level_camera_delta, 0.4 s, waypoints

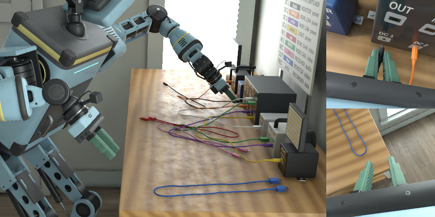R -113 526 1158, 70 71 -12, -18 0 -98, 30. L 333 638 1990, 70 71 2, 6 -3 -100, 11. Base. Camera 679, 1 33 94, 100 -4 0

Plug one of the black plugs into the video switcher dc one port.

R500500500 L502499500500500500489
